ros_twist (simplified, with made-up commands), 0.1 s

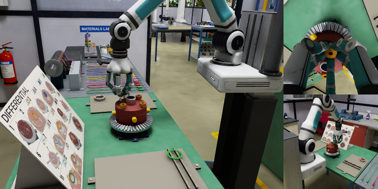R 577 164 159, 0 0 -100, -99 -14 0, 23, tips 0 -19 146, 17 -6 146, 11 16 146, -12 16 146, -19 -6 146. Base. Camera 565 1079 513, -8 -92 -37, -100 8 2

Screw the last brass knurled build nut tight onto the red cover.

twist: {linear: {x: 0.001, y: 0.000, z: -0.031}, angular: {x: 0.00, y: 0.00, z: 0.00}}
gripper: {position: 0.008}
thumb: {thumb_x: 0.000, thumb_y: 0.000, thumb_z: 0.000}
index: {index_x: 0.000, index_y: 0.000, index_z: 0.000}
middle: {middle_x: 0.000, middle_y: 0.000, middle_z: 0.000}
ring: {ring_x: 0.000, ring_y: 0.000, ring_z: 0.000}
little: {little_x: 0.000, little_y: 0.000, little_z: 0.000}
cmd_vel: {linear: {x: 0.000, y: 0.000}, angular: {z: 0.00}}
